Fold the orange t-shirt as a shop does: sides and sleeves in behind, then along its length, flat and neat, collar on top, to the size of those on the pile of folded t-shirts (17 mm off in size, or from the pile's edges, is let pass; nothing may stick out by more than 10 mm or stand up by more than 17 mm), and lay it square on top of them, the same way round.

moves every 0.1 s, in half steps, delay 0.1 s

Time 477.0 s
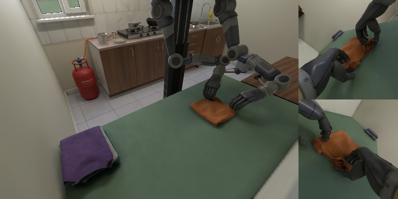C538 R600635426495598481437483424030t515525624i521570625m504570625r488569622l473571609e542588467 L624632401466594500593533517045t515484624i521423626m504423626r487422622l472420609e641578471

R496500499t503528488i499483495m500491498r500497500l500497500
R496500499t502518492m500492499r500496500l500496500
R496502499t501513494i500487496r500496500l500496500
R496502499499500501500t501512495m500494499r500496500l500496500
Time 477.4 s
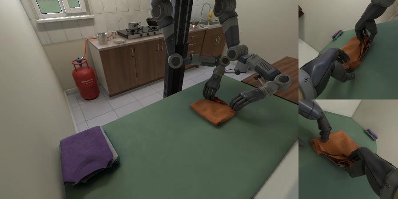C538 R599635425495598481437482424003t517545619i521562624m504563623r488564622l473566610e541588467 L624632401466594500593533517045t515484624i521423626m504423626r487422622l472420609e641578471

R494502498t501511496i500488497r500496500l500496500
Ri499487497
R494504498497500500500t501515494i499486496m501494499r500497500l500498500
R494502498t501517492i499485495m501493498r500497500l500498500
